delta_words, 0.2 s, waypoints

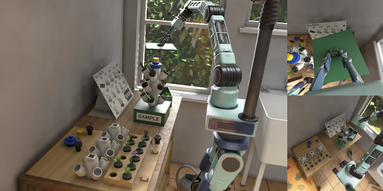R 147 357 1910, -57 82 -4, -6 1 100, 35. Base. Camera 790, 2 36 93, 100 -5 0

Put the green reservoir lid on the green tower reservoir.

R right 1 down 23 away 2 tipaway 0 close 10 B500500500
